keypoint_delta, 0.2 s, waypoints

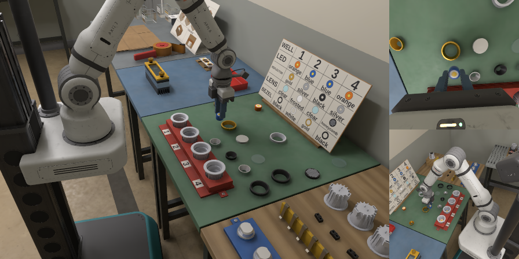R 99 643 1015, 1 100 1, 40 0 -92, 28. Base. Camera 727, 0 58 82, 100 -1 0

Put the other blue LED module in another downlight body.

R479488450502501494498500503 B500500500
